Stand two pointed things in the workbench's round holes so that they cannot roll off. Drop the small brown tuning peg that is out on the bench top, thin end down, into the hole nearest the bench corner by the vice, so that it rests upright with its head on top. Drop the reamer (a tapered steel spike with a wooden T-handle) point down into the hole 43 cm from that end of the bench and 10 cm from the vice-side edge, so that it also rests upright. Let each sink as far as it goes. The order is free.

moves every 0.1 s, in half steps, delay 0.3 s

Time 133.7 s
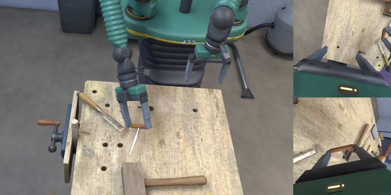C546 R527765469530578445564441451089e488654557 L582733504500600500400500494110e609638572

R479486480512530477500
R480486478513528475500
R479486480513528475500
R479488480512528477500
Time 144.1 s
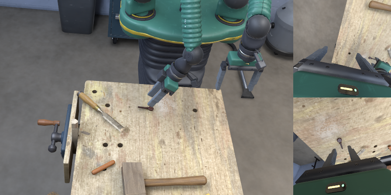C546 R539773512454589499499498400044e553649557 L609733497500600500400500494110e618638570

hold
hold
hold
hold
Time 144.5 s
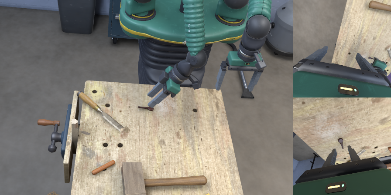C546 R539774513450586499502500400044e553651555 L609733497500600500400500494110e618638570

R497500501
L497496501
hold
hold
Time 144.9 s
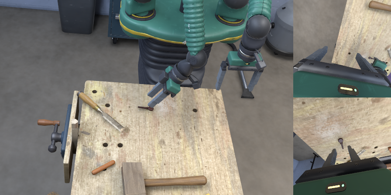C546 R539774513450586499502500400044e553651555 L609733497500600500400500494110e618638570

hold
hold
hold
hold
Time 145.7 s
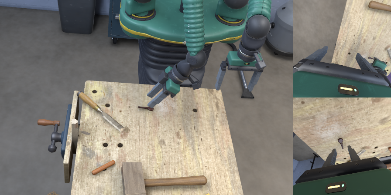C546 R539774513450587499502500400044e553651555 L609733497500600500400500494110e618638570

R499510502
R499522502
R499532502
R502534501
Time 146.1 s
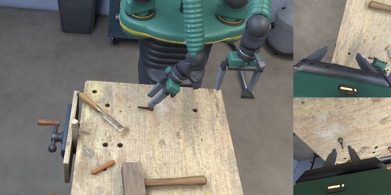C546 R539774513450587499502500400044e553651555 L609733497500600500400500494110e618638570

R501530503
R499520502
R499510502
R501504503
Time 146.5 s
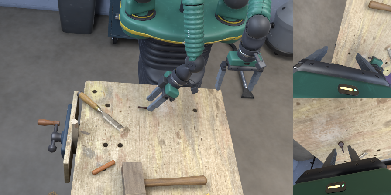C546 R539781513450586499502500400044e556656552 L609733497500600500400500494110e618638570

hold
hold
R499498502500500500464
hold
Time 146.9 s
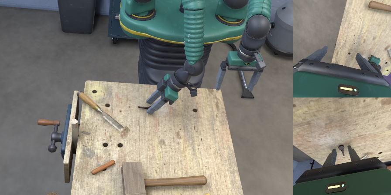C546 R539784513450586499502500400044e557658551 L609733497500600500400500494110e618638570

hold
hold
hold
hold
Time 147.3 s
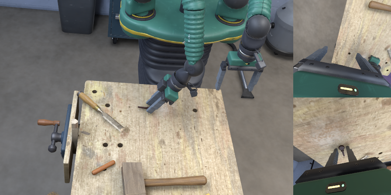C546 R539784513450586499502500400024e557658551 L609733497500600500400500494110e618638570

hold
hold
R496490503
R493482505
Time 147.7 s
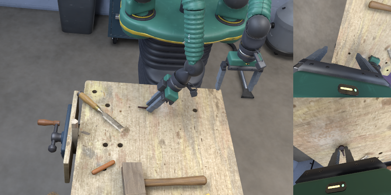C546 R539784513450586499502500400021e557658551 L609733497500600500400500494110e618638570

R485474508498504492500
R476472510492508485500
R469472511487512477500 L498498504
R465472511486516472500
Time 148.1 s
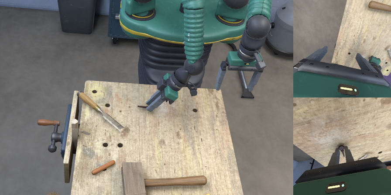C546 R538783513450586499502500400021e556657551 L609733497500600500400500494110e618638570

R463474510485516469500
R463478510484516466500
R462480511484516466500
R462480511483516468500
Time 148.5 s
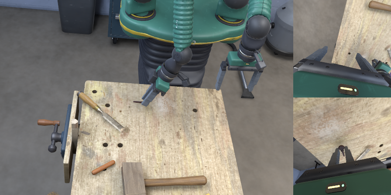C546 R533778515463593495493492401021e547647557 L609733497500600500400500494110e618638570

R463482514483516468500
R463484514483516468500
R464486512487516470500
R467488512487514473500
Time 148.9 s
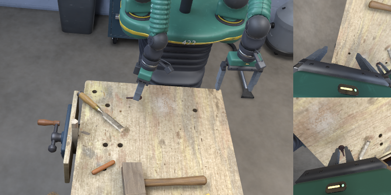C546 R525774516485598487479484404021e532638564 L609733497500600500400500494110e618638570

R467490512486512475500
R467490512486512475500
R467490512488512475500
R466490513487514473500
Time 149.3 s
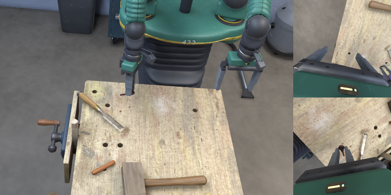C546 R518771519504597477465480409021e513635571 L609733497500600500400500494110e618638570

R463490514484516471500
R457490516483516468500e379554599
R455490517483516468500
R454492518481518467500
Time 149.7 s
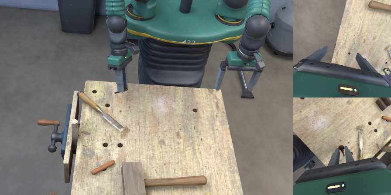C546 R511770521518593468454479414021e490638582 L609733497500600500400500494110e618638570

R454494518481518467500
R456496519483516468500
R457498520483516468500
R459502521483516468500
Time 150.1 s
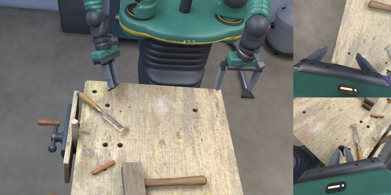C546 R502768524534582454439482423021e468651604 L609733497500600500400500494110e618638570

R457504520485516469500
R460508519485516469500
R463512519483516468500
R469514515484516471500e503580549
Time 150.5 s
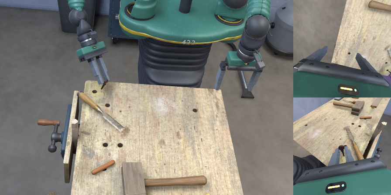C546 R492768528545566440427488433021e458672628 L609733497500600500400500494110e618638570

R480510512489512478500e502548522
R492506507493508487500e500524504
hold
hold
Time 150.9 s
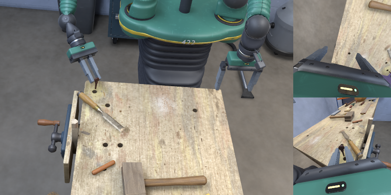C546 R484771531550547427418499442021e458691642 L609733497500600500400500494110e618638570

hold
hold
hold
R504496502
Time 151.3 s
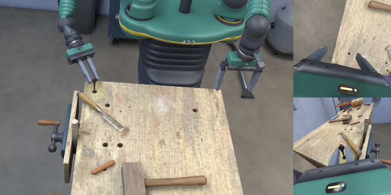C546 R483772532550542424416502445021e458694643 L609733497500600500400500494110e618639570

hold
hold
hold
hold
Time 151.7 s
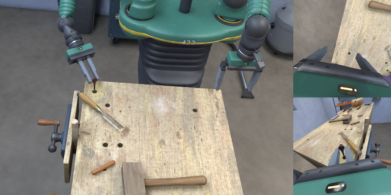C546 R483772532550542424416502445021e458694643 L609733497500600500400500494110e618639570

hold
hold
hold
hold
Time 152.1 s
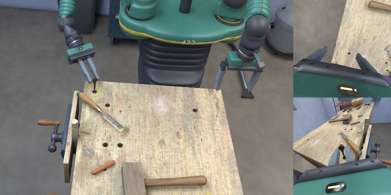C546 R483772532550542424416502445021e458693643 L609733497500600500400500494110e618639570

hold
hold
hold
hold
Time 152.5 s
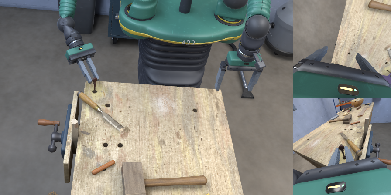C546 R483772532550542424416502445021e458693643 L609733497500600500400500494110e618639570

R504504502
R504512502
R502522501
R501528503
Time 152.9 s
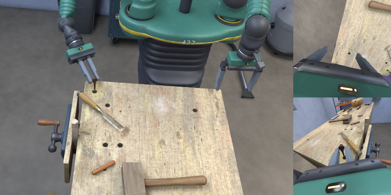C546 R483772532550542424416502445021e458693643 L609733497500600500400500494110e618639570

R501530503
R501528503500500500500
R502522501
R504516502
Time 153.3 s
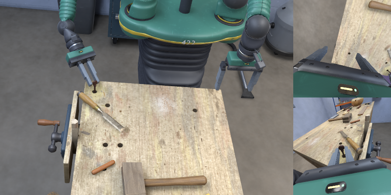C546 R483777532551542424416502445021e457697642 L609733497500600500400500494110e618639570

hold
R501500503
hold
hold
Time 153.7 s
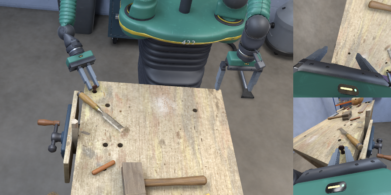C546 R483782532551541424416502445021e456702641 L609733497500600500400500494110e618639570

hold
hold
R502496501500500500517
hold
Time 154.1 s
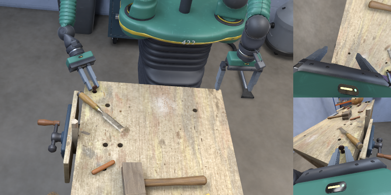C546 R483783532551542424416502445021e456702641 L609733497500600500400500494110e618639570

hold
hold
hold
hold
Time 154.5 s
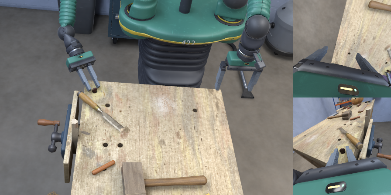C546 R483783532551542424416502445036e456702641 L609733497500600500400500494110e618639570

hold
hold
hold
hold
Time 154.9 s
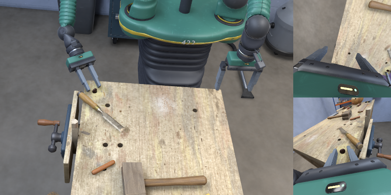C546 R483783532551542424416502445038e456702641 L609733497500600500400500494110e618639570

R500482504
R498464508
R495436513
R493416517e517414502
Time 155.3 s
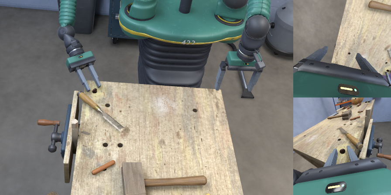C546 R483783532551542424416502445038e456702641 L609733497500600500400500494110e618639570

R490406522e522386489
R488406523498500499540e528380477
R485410524498500499540e536388472
R485420524498498499540e537404470
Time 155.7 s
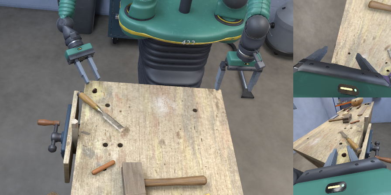C546 R481772534550542425416502445038e458690643 L609733497500600500400500494110e618639570

R490440519498498499528e529432475
R495462513e519462485
R498480508e508484493
Re501496498 L501496503
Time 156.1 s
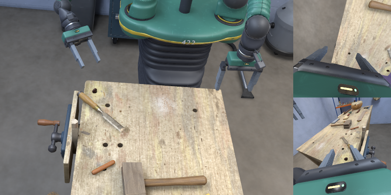C546 R478754539550542425416502445066e466666637 L609733497500600500400500494110e618638570

hold
hold
hold
hold
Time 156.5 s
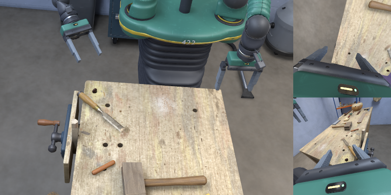C546 R477749540551542425417502445080e469661635 L609733497500600500400500494110e618638570

hold
hold
hold
hold
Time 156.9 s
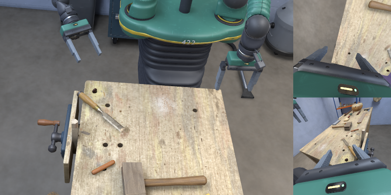C546 R477749540551542425417502445080e468661635 L609733497500600500400500494110e618638570

hold
hold
hold
hold
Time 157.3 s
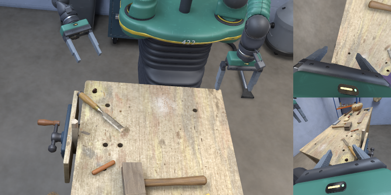C546 R477749540551542425417502445080e468661635 L609733497500600500400500494110e618638570

hold
hold
hold
hold
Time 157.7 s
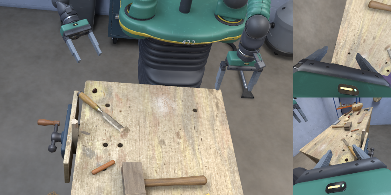C546 R477749540551542425417502445080e468661635 L609733497500600500400500494110e618638570

hold
hold
hold
hold
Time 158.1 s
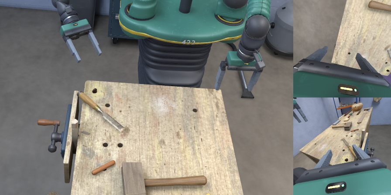C546 R477749540551542425417502445080e468661635 L609733497500600500400500494110e618638570

hold
hold
hold
hold
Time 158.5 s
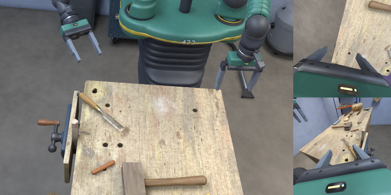C546 R477749540551542425417502445080e468661635 L609733497500600500400500494110e618638570

done
